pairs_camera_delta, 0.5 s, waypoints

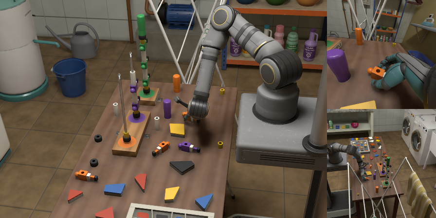R 102 26 1763, -41 47 78, 63 -48 61, 37, tips 12 14 104, 20 64 105, 6 64 105. Base. Camera 1069, -4 -81 -58

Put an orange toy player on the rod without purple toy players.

position x=+0 y=+0 z=+0 rotation rx=+0.0 ry=+0.4 rz=+0.3 grip=-33 thumb thumb_x=+0 thumb_y=+14 thumb_z=+0 index index_x=+0 index_y=-14 index_z=+0 middle middle_x=+0 middle_y=-14 middle_z=+0 | base forward=+0 left=+0 turn_left=+0.0
